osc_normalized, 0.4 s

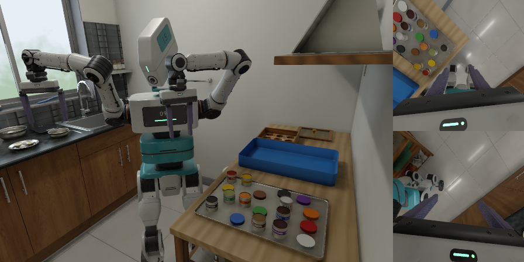R 138 -506 359, 0 0 -100, 0 -100 0, 128. L 372 52 325, 2 1 -100, 20 -98 -1, 62. Base. Camera 1208 -12 614, -94 14 -32, 16 99 -3

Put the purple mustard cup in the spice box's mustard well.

[0.000, 0.000, 0.000, 0.000, 0.000, 0.000, -1.00, 0.308, 0.400, -0.309, 0.015, -0.031, 0.222, 0.03, 0.000, 0.000, 0.000]
